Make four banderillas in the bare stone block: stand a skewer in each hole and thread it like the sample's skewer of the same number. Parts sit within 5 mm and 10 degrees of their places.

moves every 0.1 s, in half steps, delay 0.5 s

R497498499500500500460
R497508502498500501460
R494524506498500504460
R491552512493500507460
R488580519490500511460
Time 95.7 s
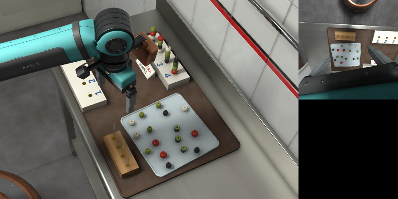C552 R489710412500600500432500574110

R487600524487500513500
R485610526486500516500
R487610524486500516500
R488606522488500515500
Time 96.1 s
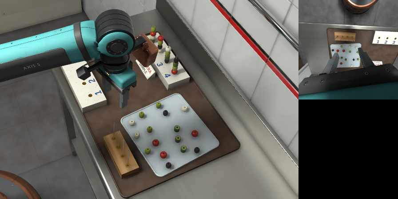C552 R489712413499600499432500574047

R489588516490500511500
R490566511
R494538506497500502500
hold
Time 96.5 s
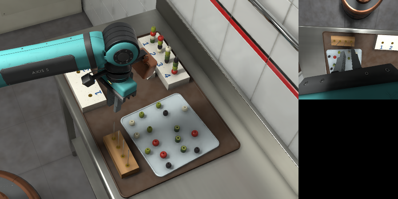C552 R487729417491599492432500574017

R497504502
hold
hold
R497498499
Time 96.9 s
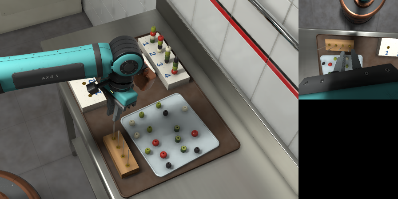C552 R486744419485598486432500574017

hold
hold
R496496500
R495494499
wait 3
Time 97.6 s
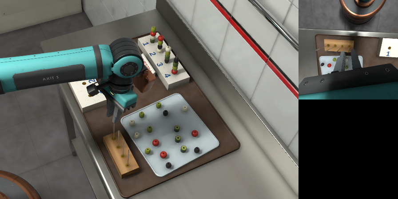C552 R486745420485598486432500574017

R498502501
R500518500
R501536502
R501542502
R501540502
R498528501
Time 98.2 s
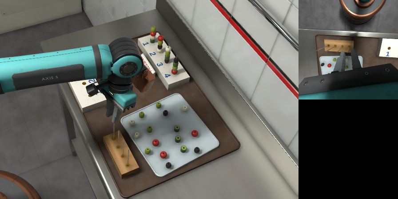C552 R485745419485598486432500574017

hold
R497506499
R497500499
hold
